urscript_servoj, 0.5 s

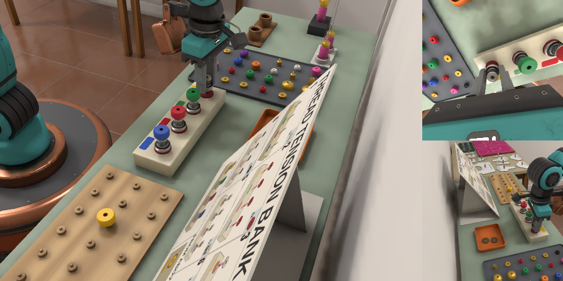R joints -27 2 108 0 70 -166, 595 271 63, 0 0 -100, 23 -97 0, 28. Camera 1079 -226 536, -50 54 -68, 72 70 2
servoj([-0.4687, 0.0334, 1.8844, 0.0021, 1.2209, -2.9030])
rq_move(190)

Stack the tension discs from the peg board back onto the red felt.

servoj([-0.4695, 0.0406, 1.9025, 0.0014, 1.1971, -2.9021])
rq_move(208)
